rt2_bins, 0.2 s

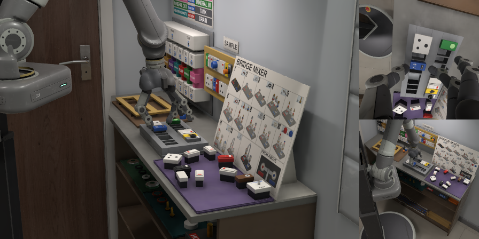R 364 339 80, 4 6 -100, 65 76 8, 47, tips 0 -36 175, 30 95 176, 0 34 178, -30 95 176. Base. Camera 1068 -1284 633, -35 89 -30, 93 36 0

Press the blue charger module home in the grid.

0 142 144 134 137 118 128 174 128 128 128 128 141 121 128 128 128 128 139 121 128 128 128
